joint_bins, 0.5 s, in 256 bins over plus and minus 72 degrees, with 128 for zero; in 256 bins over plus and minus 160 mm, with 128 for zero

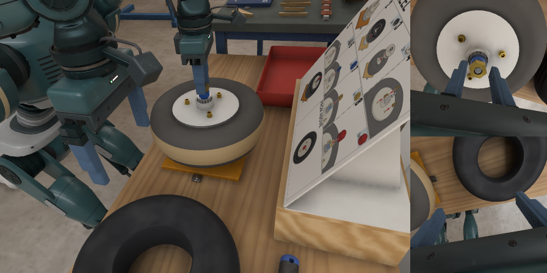R joints 139 48 -124 91 -60 96 -146, 457 -297 266, 1 -1 -100, 0 -100 1, 110. L joints 124 5 -115 75 -51 81 67, 477 -14 199, 0 -1 -100, 14 -99 1, 35. Torso joints 261. Base. Camera 685 -541 529, -29 70 -65, 95 30 -10

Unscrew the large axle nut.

128 128 128 128 128 128 128 255 118 132 143 128 113 137 28 81 128 128 128 128
